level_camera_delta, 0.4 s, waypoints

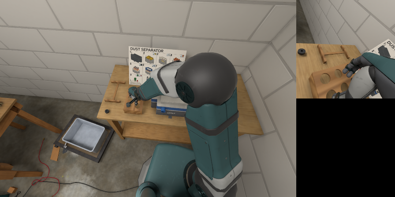R -92 667 403, -7 100 -4, -45 1 89, 53, tips 15 13 125, 21 81 126, 5 81 125. Base. Head 21 58. Camera 826, 0 85 53, 100 0 0

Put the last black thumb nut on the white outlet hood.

R357553491506462493500t500500500i500500500m500500500 B500500500
